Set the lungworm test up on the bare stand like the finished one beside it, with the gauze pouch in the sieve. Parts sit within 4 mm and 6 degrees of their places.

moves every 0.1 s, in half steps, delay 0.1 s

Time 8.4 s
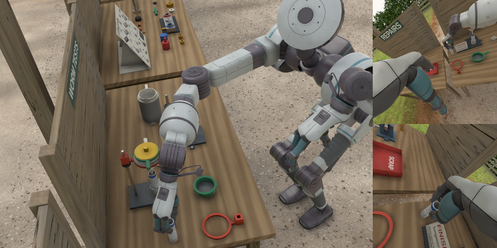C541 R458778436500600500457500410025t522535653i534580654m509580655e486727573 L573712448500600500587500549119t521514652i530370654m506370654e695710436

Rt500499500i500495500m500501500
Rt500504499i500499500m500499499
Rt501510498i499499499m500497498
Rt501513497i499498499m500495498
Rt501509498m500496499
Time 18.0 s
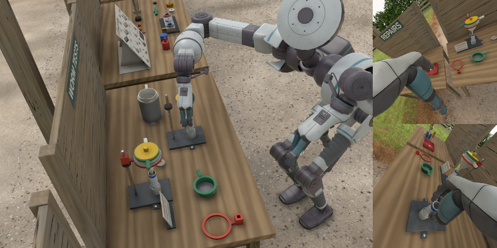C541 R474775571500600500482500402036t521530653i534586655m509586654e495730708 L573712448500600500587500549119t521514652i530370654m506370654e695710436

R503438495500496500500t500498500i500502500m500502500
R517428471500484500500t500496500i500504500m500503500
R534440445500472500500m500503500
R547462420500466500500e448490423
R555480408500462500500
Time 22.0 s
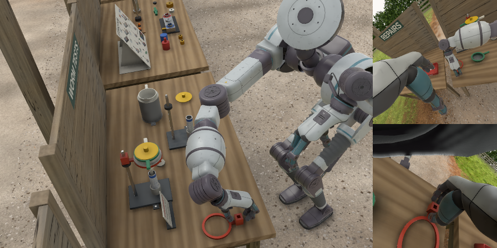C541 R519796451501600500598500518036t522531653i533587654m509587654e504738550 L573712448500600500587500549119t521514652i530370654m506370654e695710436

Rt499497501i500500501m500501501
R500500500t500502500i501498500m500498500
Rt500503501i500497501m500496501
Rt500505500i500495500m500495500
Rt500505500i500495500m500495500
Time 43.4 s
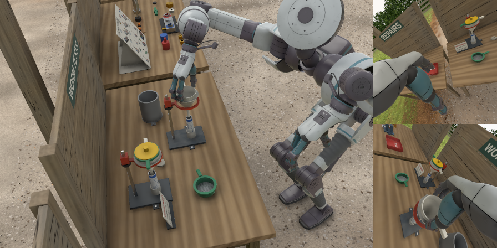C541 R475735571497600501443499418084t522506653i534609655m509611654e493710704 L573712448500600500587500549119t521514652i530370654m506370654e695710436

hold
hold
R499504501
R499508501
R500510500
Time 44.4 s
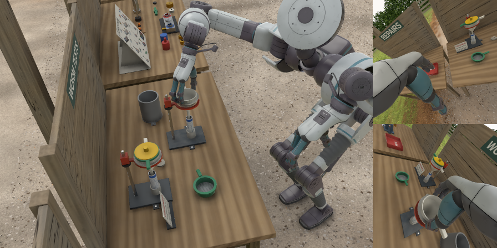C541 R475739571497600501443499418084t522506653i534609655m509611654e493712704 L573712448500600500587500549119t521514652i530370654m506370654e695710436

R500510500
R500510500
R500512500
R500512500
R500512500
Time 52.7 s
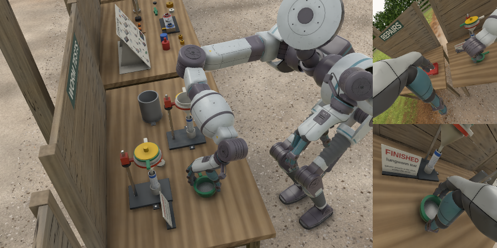C541 R489794491500600500410500544089t521501654i533610655m509611655e482708583 L573712448500600500587500549119t521514652i530370654m506370654e695710436

R500450500e502466509
R501454501e503472506
R500470500e501484504
Re500496503
hold
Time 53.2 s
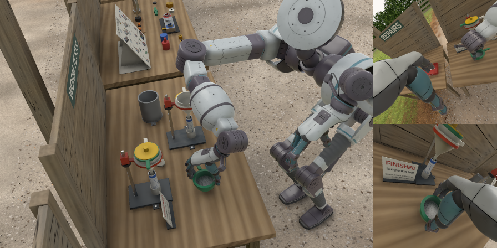C541 R489784491500600500410500544089t521501654i533610655m509611655e482702585 L573712449500600500587500549119t521514652i530370654m506370654e695710436

hold
hold
hold
R500474500500484500500
R500450503500470500500e495460531
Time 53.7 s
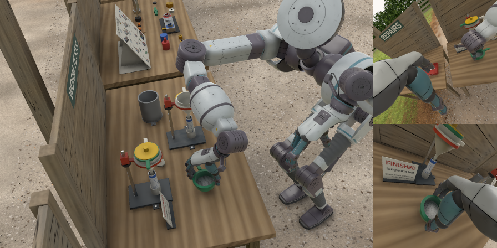C541 R489784491500600500410500543089t521501654i533610655m509611655e482702585 L573712448500600500587500549119t521514652i530370654m506370654e695710436

R500434506500464500500e495448542
R501438507500462500500
R500442508500460500500
R495442510499460499500
R496444514499460499500
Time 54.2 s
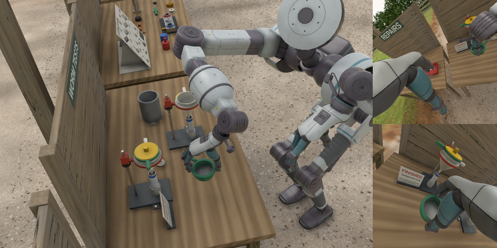C541 R489767493500600500400500506089t521501654i533610655m509611655e480691598 L573712448500600500587500549119t521514652i530370654m506370654e695710436

R496446517500460500500e491472562
R496450520500462500500e492472563
R496452522500462497500e492476569
R496456525500460497500
R494458529500460500500
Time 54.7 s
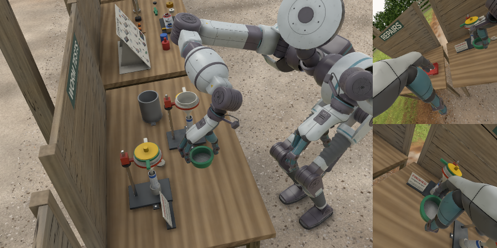C541 R488754498500600501405501470089t521501654i533610655m509611655e478684615 L573712448500600500587500549119t521514652i530370654m506370654e695710435

R493464534500462500500
R494466535499462499500
R494470538499460499500e494506580
R492474539499460499500e496510582
R492476542500462497500e497512583
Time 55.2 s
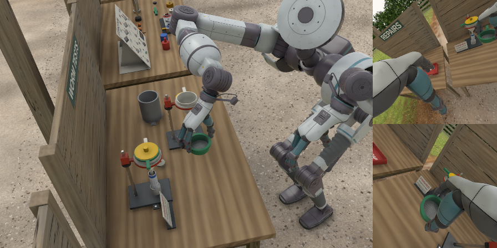C541 R486746507500600500421500438089t521501654i533610655m509611655e476685636 L573712448500600500587500549119t521514652i530370654m506370654e695710435

R492480545501462499500
R492482545501462499500
R491484543499460499500
R491484543499460499500
R492486545501460499500e506518564
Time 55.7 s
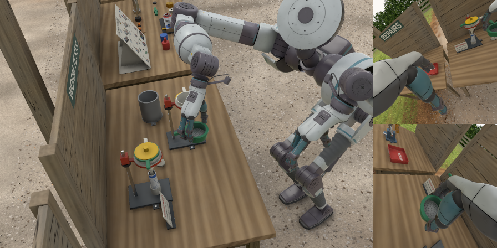C541 R484741518500600500445500416089t521501654i533610655m509611655e476690651 L573712448500600500587500549119t521514652i530370654m506370654e695710436

R492486545501462499500
R492484545501462499500
R492484545500460497500
R491484543500460497500
R491486543501462499500
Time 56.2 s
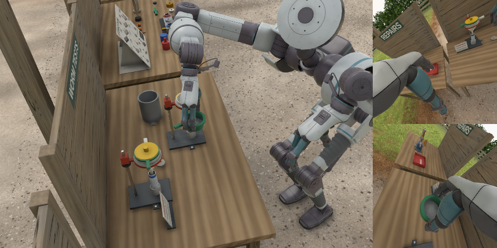C541 R482736531500600500482500402089t521501654i533610655m509611655e478698669 L573712448500600500587500549119t521514652i530370654m506370654e695710436

R492484545501462499500e507520534
R492482545501460499500e507516532
R490484546501460499500e506516524
R492484545501460499500
R492484548501460499500
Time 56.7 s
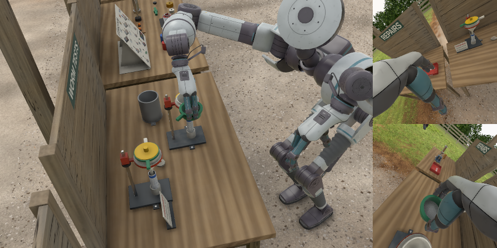C541 R480733541499600500514501401089t521501654i533610655m509611655e479701676 L573712448500600500587500549119t521514652i530370654m506370654e695710436

R492482548501460499500
R490484549503462500500
R492484551503462500500e502508509
R490484552504460499500e501504504
R491486553503460497500e501504504
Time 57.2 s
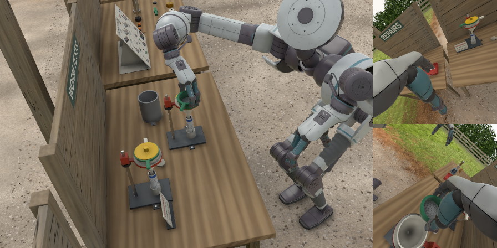C541 R478728554498600500548501412089t521501654i533610655m509611655e480706680 L573712448500600500587500549119t521514652i530370654m506370654e695710436

R490490555501460499500
R490500558503460500500
R490512555504462499500
R492526542504464499500
R494538527503470500500e496516496
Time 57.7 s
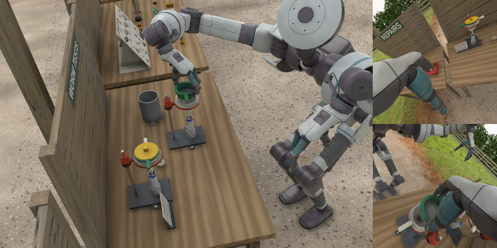C541 R475728568499600499575501434089t521501654i533610655m509611655e481709683 L573712449500600500587500549119t521514652i530370654m506370654e695710436

R498528510503482500500e497508497
R500512503e497500494
Re499494496
hold
hold
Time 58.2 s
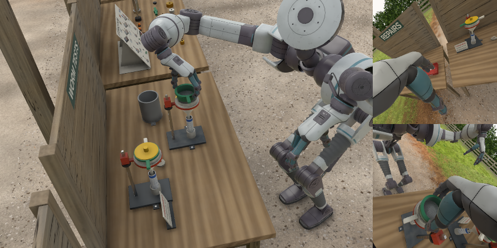C541 R475732571499600500582501443089t521501654i533610655m509611655e481711683 L573712448500600500587500549119t521514652i530370654m506370654e695710436

hold
R500504500
R500508500503500500500
R501510501
R500510500
R500510500
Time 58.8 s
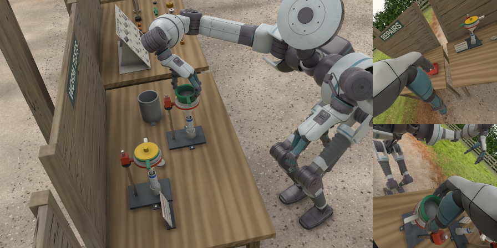C541 R475734571499600502582502443089t521501654i533610655m509611655e480711683 L573712448500600500587500549119t521514652i530370654m506370654e695710436

R500510500
R500512500
R500512500
R500510500
R500510500
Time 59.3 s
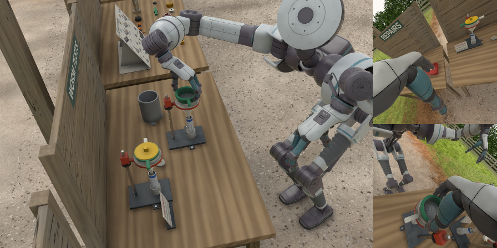C541 R475737571499600502582502443089t521501654i533610655m509611655e481713683 L573712448500600500587500549119t521514652i530370654m506370654e695710436

R500510500
R500510500
R500510500
R500512500
R500512500
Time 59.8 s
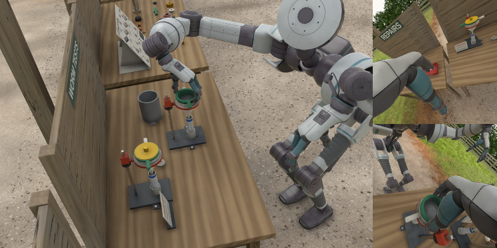C541 R475739571499600502582502443089t521501654i533610655m509611655e481714684 L573712448500600500587500549119t521514652i530370654m506370654e695710436

R500510500
hold
R500500500
hold
hold
hold
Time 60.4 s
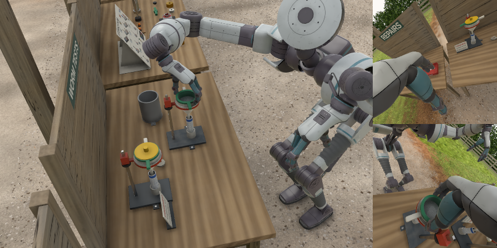C541 R475741571499600502582502443089t521501654i533610655m509611655e481715684 L573712448500600500587500549119t521514652i530370654m506370654e695710436

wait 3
Rt500507501i500497500m500497500
Rt500499500i500499500m500499500
Ri500501500m500501500
Ri500501500
Rt500500501i500502500m500502500
Rt500499500m500502500
Rt500495500i500505500m500506500
Rt500494500i500508500m500509500
Rt500496500
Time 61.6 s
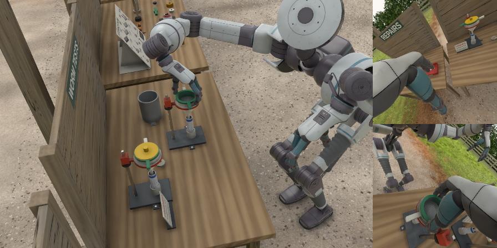C541 R475741571499600502582502443099t521496654i534615655m509616655e481715684 L573712448500600500587500549119t521514652i530370654m506370654e695710436

hold
Rt500502500i500502500
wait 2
R500476500
R499450499m500499500
R495428497t500503500i500497500m500495500
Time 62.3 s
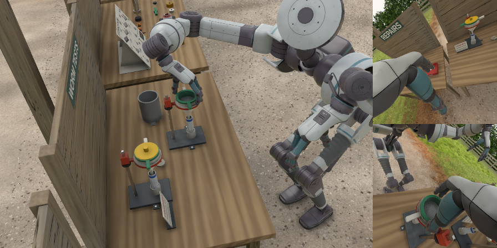C541 R475739571499600502582502443106t521495654i534622655m509621655e481714684 L573712448500600500587500549119t521514652i530370654m506370654e695710436

R486422494t500506500i500493500m500492500e493466477
R472432487t500509500i500490500m500489500e493466471
R457454479t500509499i500491499m500489500e489478464
R440492476t500509499i500491499m500489500e484494455
R431522471500500500500t500509500i500490500m500489500e485504460
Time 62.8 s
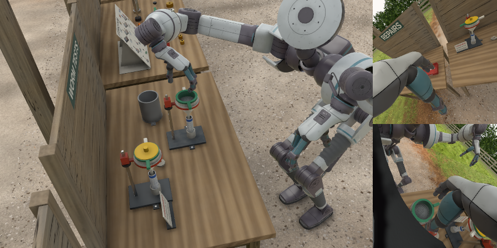C541 R468722568499600501582502443084t521505654i534610655m509609655e478707674 L573712448500600499587500549119t521514652i530370654m506370654e695710436

R430542466t500509500i500490500m500489500e485514460
R436550461500502500500t500510500i500489500m500488500e484518455
R443556454500506500500t500509500i500489500m500488500e485520457
R447554450497510500500t500510500i500489500m500488500e487518458
R455556444496512498500t500510500i500489500m500489500e487518455
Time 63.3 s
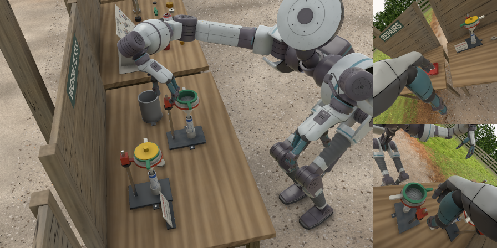C541 R453732559501600501581500441056t521517653i534596655m509593655e474710664 L573712448500600499587500549119t521514652i530370654m506370654e695710436

R461556438496512498500t500510500i500489500m500495500
R468560435496514498500t500510500i500495500m500495500
R475560434495514497500t500509500i500495500
R481566439495514497500t500502499m500496499e493530468
R484574450495516497500t500500499i500499500m500499500e494532478
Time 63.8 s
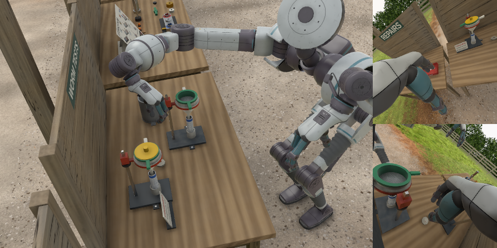C541 R443748541504600498573495432029t521533654i534582655m509581655e471718651 L573712448500600500587500549119t521514652i530370654m506370654e695710436

R487580461495516497500t500502500i500499500e499538496
R489584470493516498500t500505500i500498500m500499500e500544503
R491590478493514498500t500499501i500499500m500501500e502544511
R495592486493514498500t500501500
R498592491495514497500
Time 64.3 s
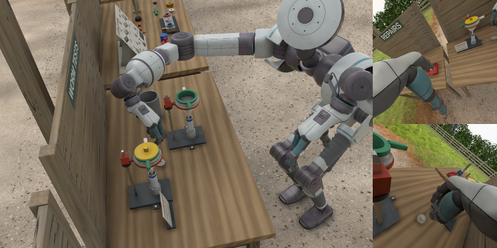C541 R440769532507599493563490423025t521534653i534580655m509580655e470729650 L573712448500600500587500549119t521514652i530370654m506370654e695710436

R497586494495512497500
R500568497496508498500e506532516
R501548499497506500500
R500522500
hold
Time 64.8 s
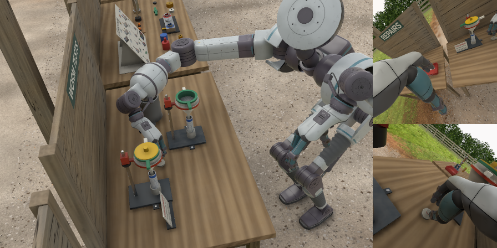C541 R439787531508599489556486418026t522535653i534580655m509581655e471737652 L573712448500600500587500549119t521514652i530370654m506370654e695710436

hold
hold
R500516500
R500534500t500501500i500498500m500498500
R500542500499500499500i500499500m500499500
R499534499t500505499i500497499m500497499
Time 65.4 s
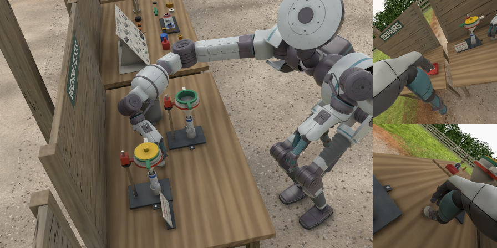C541 R439791531508599489556486418025t522535653i534580655m509581655e472739652 L573712448500600500587500549119t521514652i530370654m506370654e695710436

R500522500t500502500i500499500m500498500
Rt500502500i500498500
Rt500499500i500500501
Rt500501500i500499500m500499500
Rt500505499i500498499m500497499
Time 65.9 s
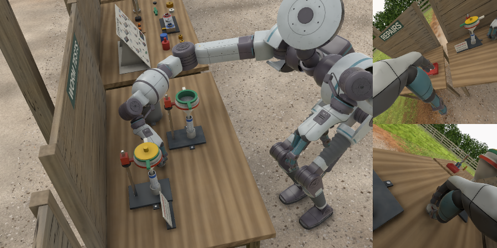C541 R439795531508599488556485419020t522538653i534578655m509578655e472742652 L573712448500600500587500549119t521514652i530370654m506370654e695710436

Rt500502501i500496500m500497500
Rt500503500i500495500m500495500
Rt500502500
Rt500504500i500494500m500495500
Ri500495500m500495500
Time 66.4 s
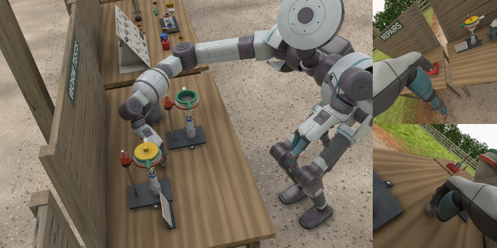C541 R439795531508599488556485419011t522542653i534572655m509572655e472741652 L573712448500600500587500549119t521514652i530370654m506370654e695710436

Rt500499500i500499500m501500500
Rt500503499i499499499m500499499
Rt500505498i499498498m500499498
Ri499498499
Rt500506498i500496499m500497499
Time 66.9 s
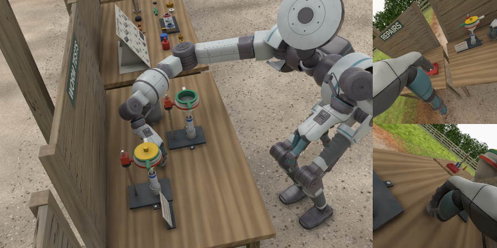C541 R439795531508599488556485419009t522542653i534571654m509571654e472741652 L573712448500600500587500549119t521514652i530370654m506370654e695710436

hold
hold
R500484500e499486501
R500468500e498478504
R500456500e497476503
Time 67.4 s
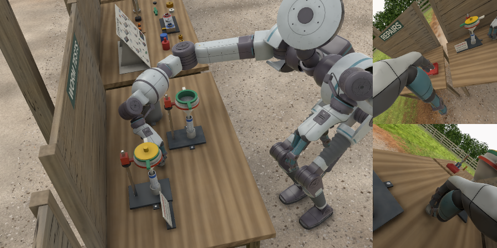C541 R439794531508599488556485419008t521543653i534570655m509571654e472741652 L573712448500600500587500549119t521514652i530370654m506370654e695710436

R501460499
R499474499
hold
R499500501
hold
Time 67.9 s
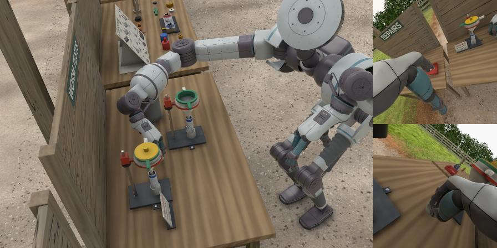C541 R439787531508599488556486419008t521543653i534570655m509571654e471737653 L573712448500600500587500549119t521514652i530370654m506370654e695710436

R500494500
R503466500500498500500t501506499
R503434500500496500500
R507406502500494500500e497456497
R512394505500494500500e497448500
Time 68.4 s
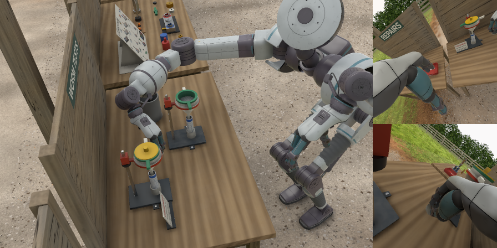C541 R440778531509599488558485420008t522543653i534570655m509571654e471735652 L573712448500600500587500549119t521514652i530370654m506370654e695710436

R522388510500492500500e500448506
R532394514500492500500e501456510
R544398519500492500500e503458519
R558406526500492500500e507462532
R572420535501490499500e508468536
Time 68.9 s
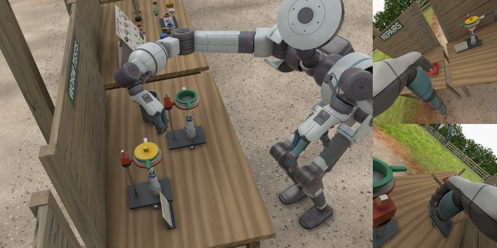C541 R448750535508599488563486424008t522543653i534571655m509571654e471722655 L573712448500600500587500549119t521514652i530370654m506370654e695710436

R577430544501490499500e512474546
R572432553501490499500e514478552
R563434564500492497500e517482558
R553434574500492497500e519484561
R542438583500490497500e521484559
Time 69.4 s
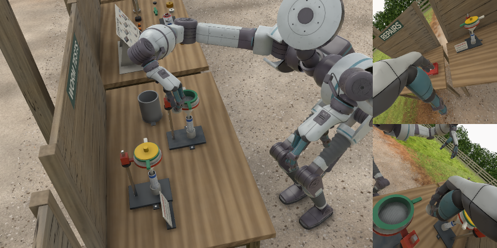C541 R467730550509599490569486429008t522543653i534571655m509571654e476714671 L573712448500600500587500549119t521514652i530370654m506370654e695710436

R533450588500490497500t502505499i499497499e524490562
R526476586501492499500e526498565
R519522572501494499500e525516561
R513566550501494499500e520530549
R506580527501494499500e514530533
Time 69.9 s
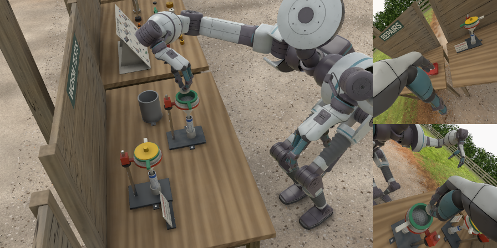C541 R474727569509599490574486434008t522543653i534571655m509571654e481714685 L573712449500600500587500549119t521514652i530370654m506370654e695710436

R501566510
R500534500
R500512500501498499500
hold
R500500500
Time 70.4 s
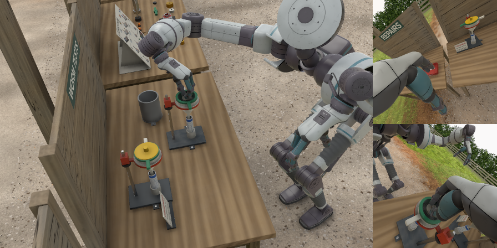C541 R474738571510599491575486436008t522543653i534571655m509571654e483719689 L573712448500600500587500549119t521514652i530370654m506370654e695710436

hold
R500504500
R500508500
R500510500
R500510500
R500510500
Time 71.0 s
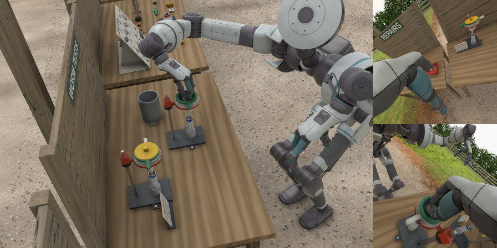C541 R474739571511599491575486436008t522543653i534571655m509571654e483719689 L573712448500600500587500549119t521514652i530370654m506370654e695710436

R500510500
R500508500
R500508500
R500500500
hold
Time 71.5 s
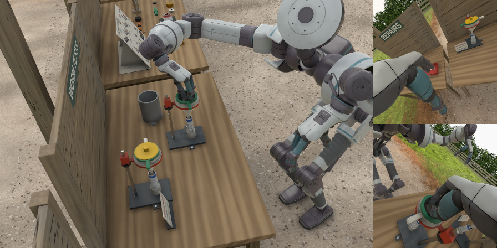C541 R474741571510599491575486436008t523543653i534571655m509571654e483720689 L573712448500600500587500549119t521514652i530370654m506370654e695710436

hold
hold
hold
hold
Rt500504499i499498499m500499500
Rt500501500i500499500m500499500
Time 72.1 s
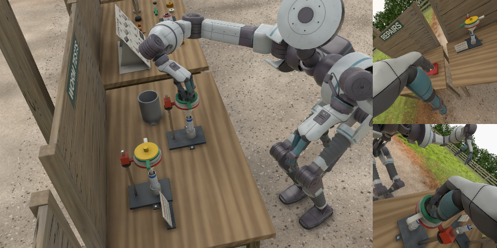C541 R474741571510599491575486436008t523543653i534571655m509570654e483720689 L573712448500600500587500549119t521514652i530370654m506370654e695710436

Rt500499500i500501500m500501500
hold
Rt500499500i500501500m500502500
Rt500499500i500501500
Rt500496500i500504500m500504500
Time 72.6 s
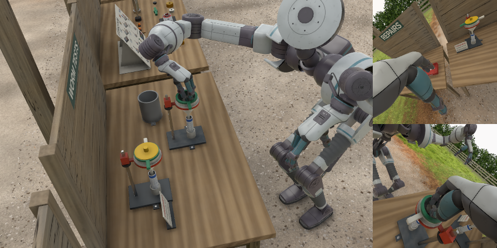C541 R474741571510599491575486436011t522541653i534573655m509572654e483720689 L573712448500600500587500549119t521514652i530370654m506370654e695710436

Ri500504500
Rm500503500
Rt499500500i500502500m500502500
Rm500502500
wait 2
R499468501
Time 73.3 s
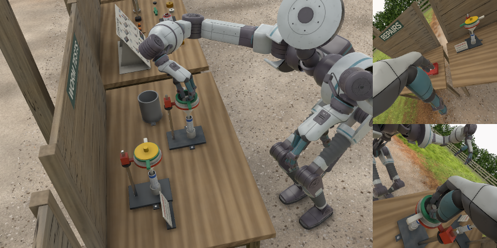C541 R474741571510599491575486436018t522538653i534577655m509577654e483720689 L573712448500600500587500549119t521514652i530370654m506370654e695710436

R498440507t500499500i499501500m500501500
R497438532t500496500i499504500m500505500
R492462563e522486539
R488492591e537498566
R484516605e546508575
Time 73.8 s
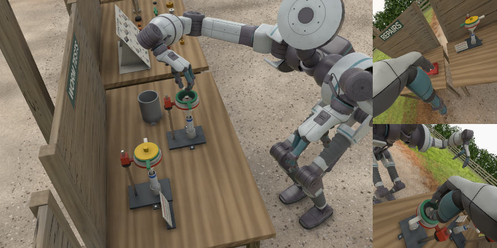C541 R473730580510599491576486436025t521535653i533581655m509582654e487717696 L573713448500600500587500549119t521514652i530370654m506370654e695710436

R484534608t500499500
R486538607
R487542606503502500500
R487540606501504501500
R487540606503508503500
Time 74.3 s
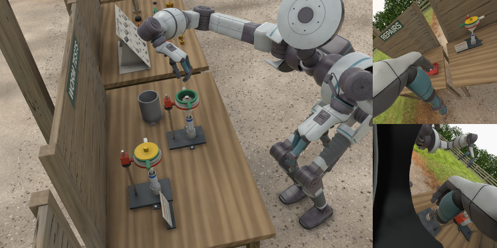C541 R469738605510599491575486435027t521534653i533581655m509582654e498721712 L573712448500600500587500549119t521514652i530370654m506370654e695710436

R487540606505510503500
R487542603507512505500
R487548600507512505500
R489562590507512505500
R489578577507512505500
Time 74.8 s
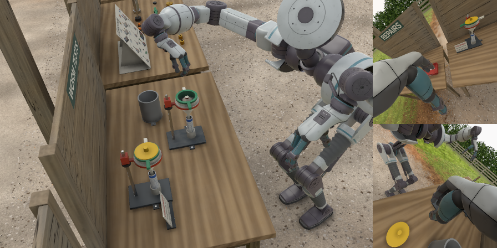C541 R466749632506600493569491428027t521534653i533581655m509582654e516723729 L573712448500600500587500549119t521514652i530370654m506370654e695710435

R491592559507512505500
R495602545507512505500
R497608530507512505500
R498606518504512504500
R500590508503508503500
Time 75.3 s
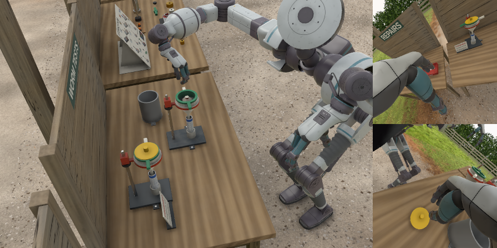C541 R464774647502600498561497421027t521534653i533581655m509582654e528723737 L573712448500600500587500549119t521514652i530370654m506370654e695710436

R501566504503506503500
R501534501
R500510500
hold
hold
